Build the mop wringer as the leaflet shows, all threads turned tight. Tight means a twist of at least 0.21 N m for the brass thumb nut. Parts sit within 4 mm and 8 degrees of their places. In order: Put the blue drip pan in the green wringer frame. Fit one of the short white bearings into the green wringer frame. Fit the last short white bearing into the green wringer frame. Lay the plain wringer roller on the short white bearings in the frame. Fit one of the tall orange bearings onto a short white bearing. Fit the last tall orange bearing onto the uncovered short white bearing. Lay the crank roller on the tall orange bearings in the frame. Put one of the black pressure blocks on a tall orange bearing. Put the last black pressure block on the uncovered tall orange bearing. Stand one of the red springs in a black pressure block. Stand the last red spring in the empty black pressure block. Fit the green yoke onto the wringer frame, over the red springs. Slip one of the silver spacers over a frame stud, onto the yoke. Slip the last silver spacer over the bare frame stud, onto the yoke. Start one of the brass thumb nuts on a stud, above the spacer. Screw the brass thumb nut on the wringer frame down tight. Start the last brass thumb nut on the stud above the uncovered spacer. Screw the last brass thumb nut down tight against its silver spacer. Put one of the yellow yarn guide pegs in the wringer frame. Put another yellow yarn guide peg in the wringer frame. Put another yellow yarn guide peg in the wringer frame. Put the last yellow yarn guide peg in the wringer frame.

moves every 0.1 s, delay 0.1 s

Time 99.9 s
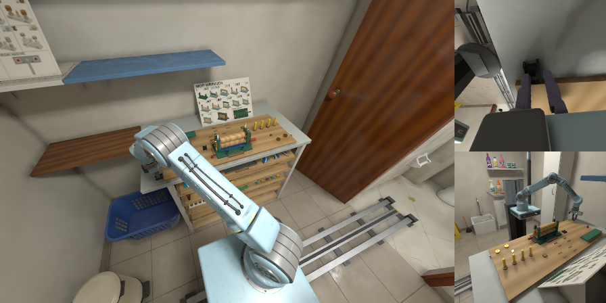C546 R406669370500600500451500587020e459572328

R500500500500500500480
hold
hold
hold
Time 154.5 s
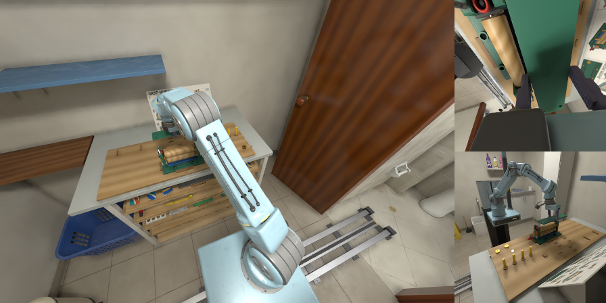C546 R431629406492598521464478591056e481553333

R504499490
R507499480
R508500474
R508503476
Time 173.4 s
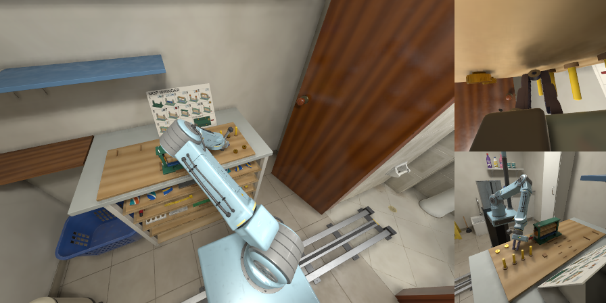C546 R499667430533571562412500548016e465578340

R500504500
R500504500
R500503500
R500500500
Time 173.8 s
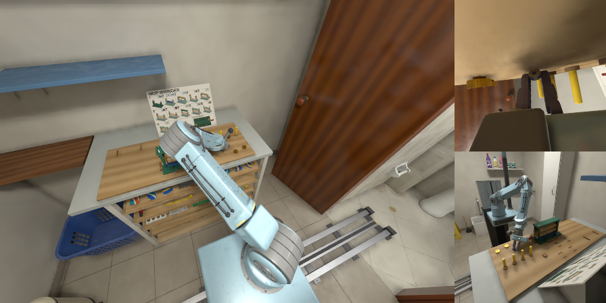C546 R499669431534570563412500548016e464579340

hold
hold
hold
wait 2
R500500500500500500510
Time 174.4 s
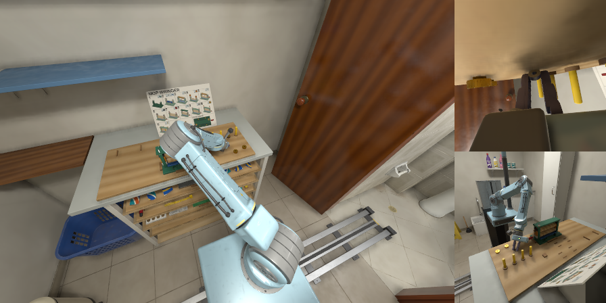C546 R499669431533571563412500548016e465579340

hold
hold
hold
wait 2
R501500499
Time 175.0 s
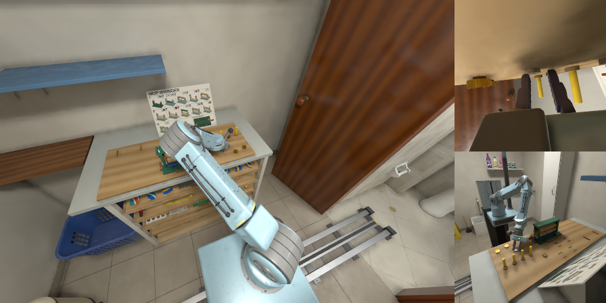C546 R499669431533571563412500548026e465579340

R502498498499500500500
R502494499498502501500
R501490499496504502500
R500493498491509505500
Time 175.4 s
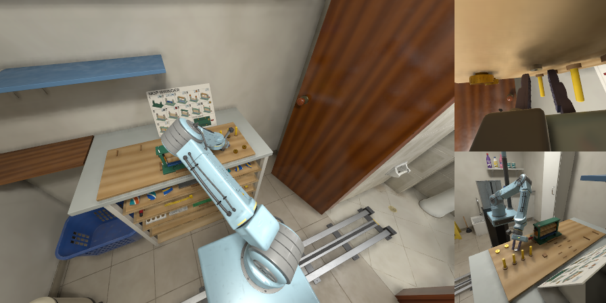C546 R500667430534572560413500549026e466577340

R500498497487514508500
R500499497486516511500
R498499496486517513500
R497499496486517514500
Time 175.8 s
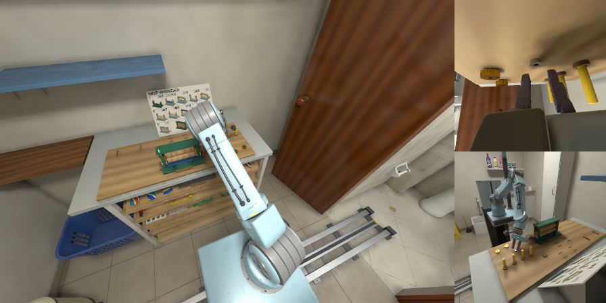C546 R500665429534586539425500566026e483567348

R497500496487517514500
R497499496488517515500
R496499496489517516500
R496499497490517516500
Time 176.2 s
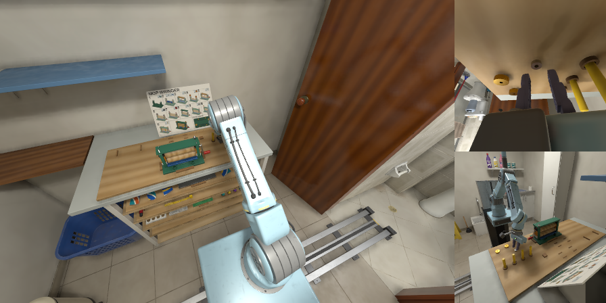C546 R499665427521597514444500583026e499566356

R496500498491516515500
R497502498494511512500
R499503499497507508500
hold
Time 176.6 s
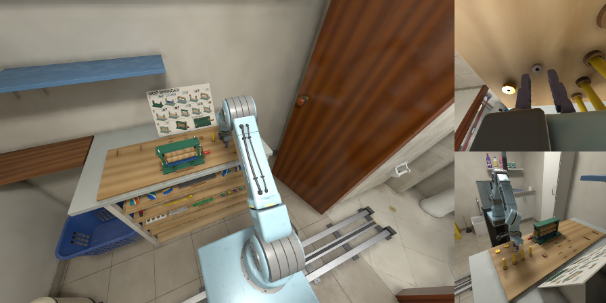C546 R497665426502600500461501592026e509567360

hold
R499500500500500500500
hold
R500501500
R501506500
R501511501500501501500
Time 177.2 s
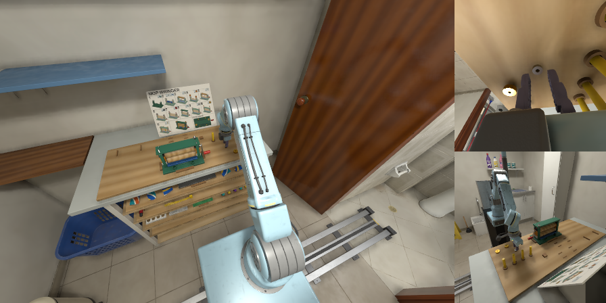C546 R497665426500600500463500593026e511567361

R500512502
R500509503
R499504502
hold
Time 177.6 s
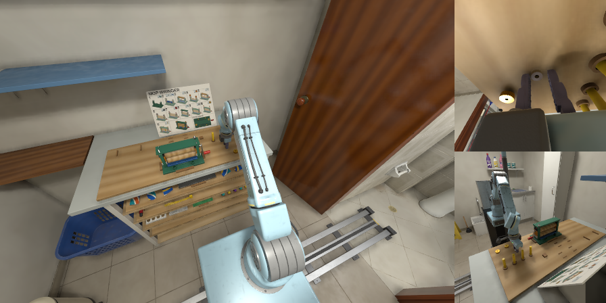C546 R497670427500600500464500593026e511570363

hold
R500500500500500500474
hold
hold
